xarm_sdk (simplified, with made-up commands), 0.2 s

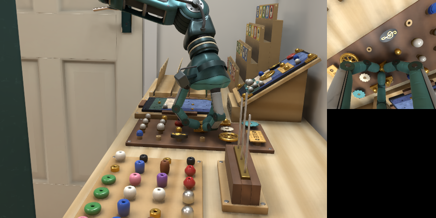R 274 -183 8, 0 0 -100, 3 100 0, 12, tips 0 -14 136, 13 7 136, -13 7 137. Base. Camera -110 -777 248, 42 86 -27, 90 -44 2
arm.set_servo_cartesian([274.3, -183.2, 7.8, -180.0, -0.1, 178.4])
arm.set_gripper_position(72)
arm.move_thumb(0.0, -14.2, 136.2)
arm.move_index(12.6, 7.3, 136.4)
arm.move_middle(-12.8, 7.4, 136.5)
base.move(0.0, 0.0, 0.0)

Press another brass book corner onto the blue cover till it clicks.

arm.set_servo_cartesian([274.1, -183.1, 7.8, -180.0, -0.1, 178.4])
arm.set_gripper_position(26)
arm.move_thumb(0.0, -10.2, 136.2)
arm.move_index(8.6, 5.3, 136.4)
arm.move_middle(-8.8, 4.4, 136.5)
